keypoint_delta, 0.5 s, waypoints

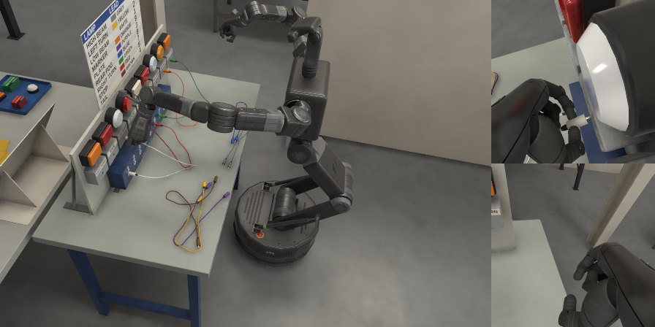R -24 1018 1790, -27 94 -22, -63 0 78, 12, tips 17 28 106, 17 66 108, 6 44 74, -10 40 66, -21 39 59. L -378 1120 1134, -36 91 22, 8 -20 98, 2, tips 18 -35 106, 21 -57 108, 6 -45 62, -10 -43 55, -22 -42 50. Base. Camera 1299, 6 73 68, 100 -8 0

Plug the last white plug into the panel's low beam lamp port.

R499500500497501504503501497t499499500i500500500m500500500r500500500l500500500 L497499501500501497500499505t504482490i502517488m500500500r500500500l500500500 B500500500
